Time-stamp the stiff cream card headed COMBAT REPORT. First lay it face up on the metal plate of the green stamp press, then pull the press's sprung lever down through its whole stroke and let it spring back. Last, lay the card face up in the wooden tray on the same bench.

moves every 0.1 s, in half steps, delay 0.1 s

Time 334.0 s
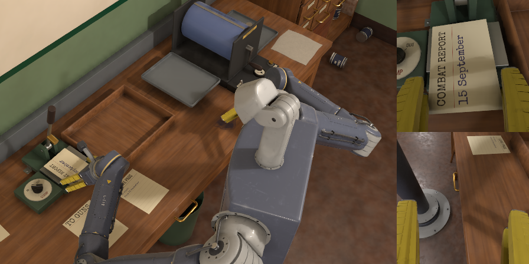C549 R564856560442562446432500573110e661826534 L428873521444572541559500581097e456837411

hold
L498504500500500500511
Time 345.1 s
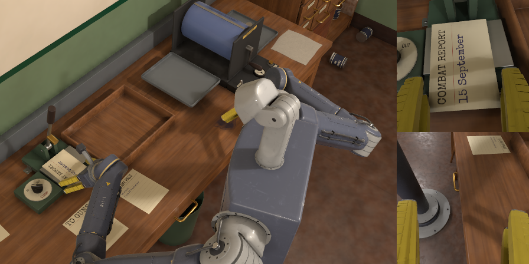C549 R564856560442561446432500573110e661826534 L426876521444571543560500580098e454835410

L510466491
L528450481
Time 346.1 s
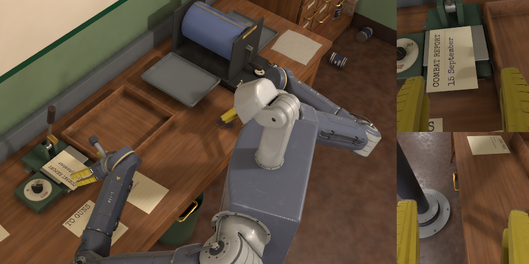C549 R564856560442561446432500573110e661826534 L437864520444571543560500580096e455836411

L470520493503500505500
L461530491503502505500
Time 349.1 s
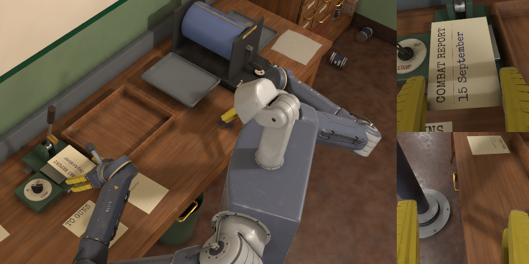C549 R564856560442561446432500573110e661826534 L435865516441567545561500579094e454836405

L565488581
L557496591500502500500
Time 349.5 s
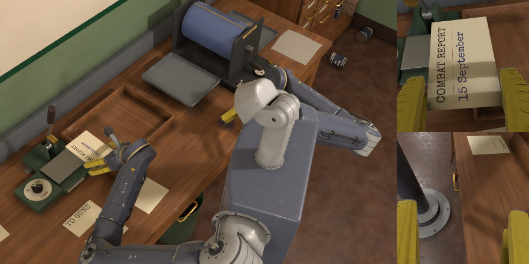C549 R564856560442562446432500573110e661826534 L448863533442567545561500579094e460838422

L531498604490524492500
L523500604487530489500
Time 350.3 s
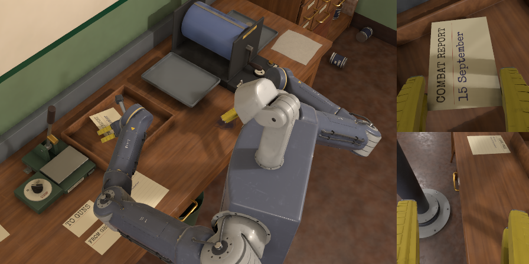C549 R564856560442562446432500573110e661826534 L456871569465580549583502556094e468821453

L500544500
L500530500
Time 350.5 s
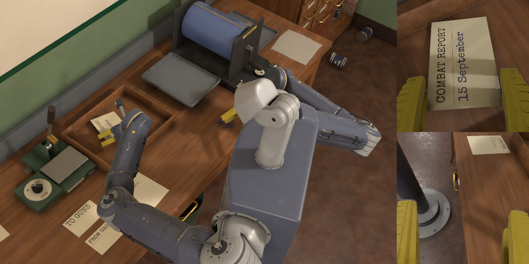C549 R564856560442562446432500573110e661826534 L456877569465580549583502555094e470823454

L500518500
L500508498500500500510
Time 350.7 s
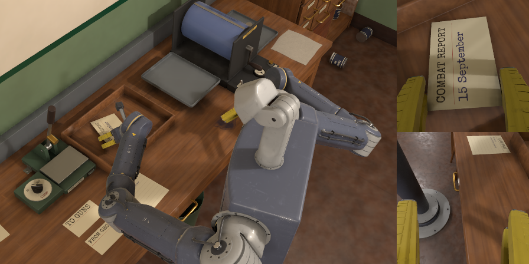C549 R564856560442562446432500573110e661826534 L456880569465580549583502555094e471824454

L500500498
hold
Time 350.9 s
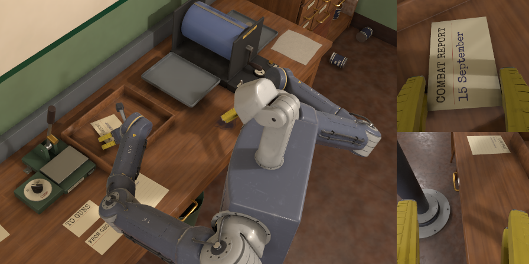C549 R564856560442562446432500573110e661826534 L456880569465580549583502555096e471824454

hold
hold
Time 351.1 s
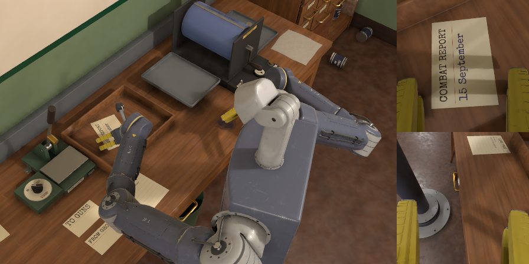C549 R564856560442561446432500573110e661826534 L456880569465580549583502555110e471824454

hold
L500482500
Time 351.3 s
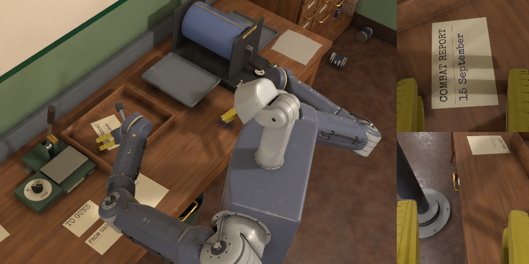C549 R564856560442561446432500573110e661826534 L456880569465580549583502555110e471824454

L500462500
L501438498
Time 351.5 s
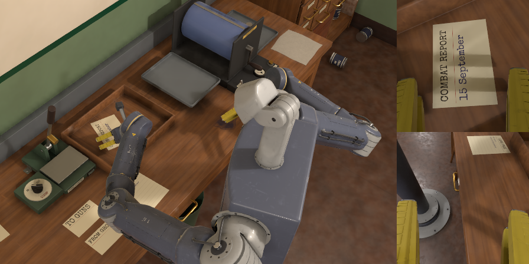C549 R564856560442561446432500573110e661826534 L456877569465580550583502555110e471824454

L504422493
L512414481
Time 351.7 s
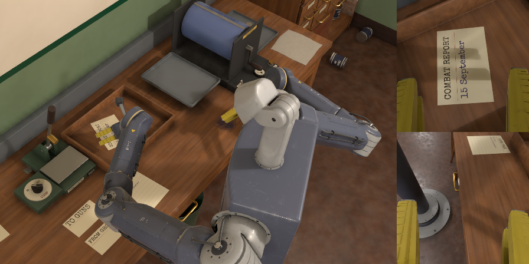C549 R564856560442561446432500573110e661826534 L456873569465580550583502555110e469822453

L521418468
L528418461e475490479
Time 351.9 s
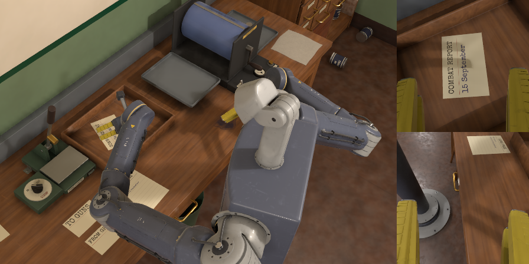C549 R564856560442561446432500573110e661826534 L458861566465579550583502555110e466819452

L533422457
L531426456
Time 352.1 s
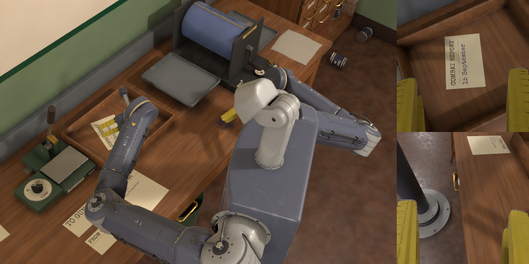C549 R564856560442561446432500573110e661826534 L461852561465579550583502555110e463818449

L527430459
L523444466
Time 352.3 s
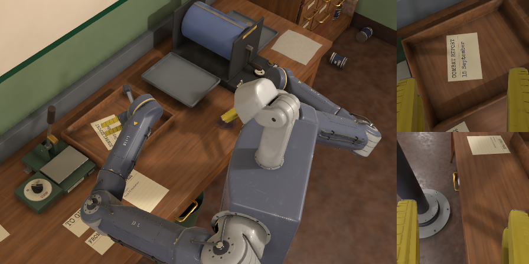C549 R564856560442561446432500573110e661826534 L464845557465579550583502555110e460817447

L517462477
L507480488
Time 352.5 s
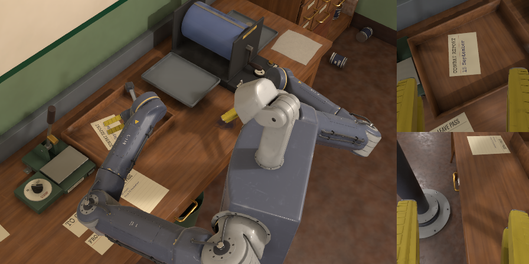C549 R564856560442561446432500573110e661826534 L467839553465579550583502555110e458815446

hold
hold
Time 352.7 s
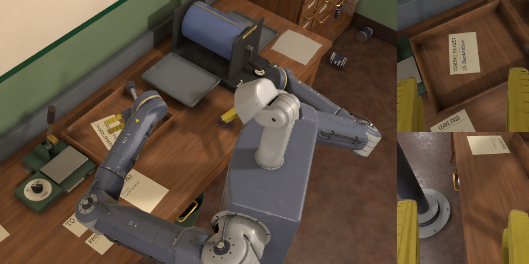C549 R564856560442561446432500573110e661826534 L467837552465579550583502555110e457814446

hold
hold
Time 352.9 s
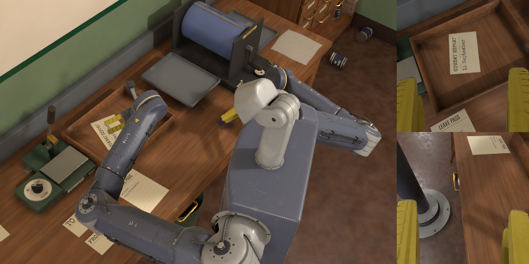C549 R564856560442561446432500573110e661826534 L467838552465580550583502555110e457814446

hold
hold
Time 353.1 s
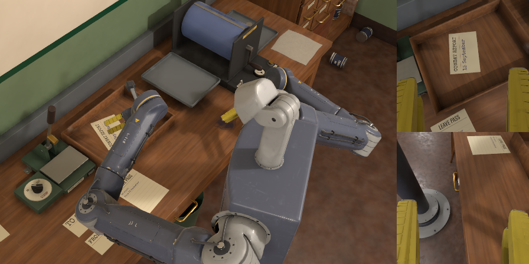C549 R564856560442562446432500573110e661826534 L467838552465580549583502555110e457814446

hold
hold
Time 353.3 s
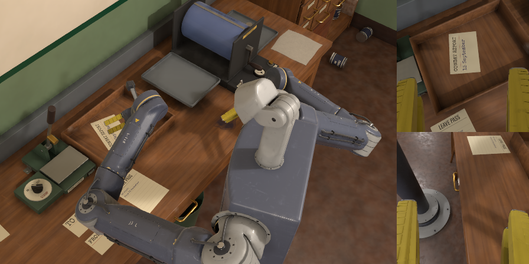C549 R564856560442562446432500573110e661826534 L467838552465580549583502555110e457814446

hold
hold
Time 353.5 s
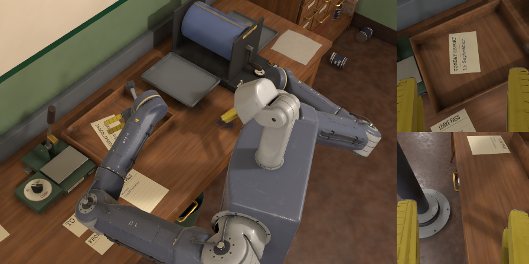C549 R564856560442562446432500573110e661826534 L467838552465580549583502555110e457814446

done
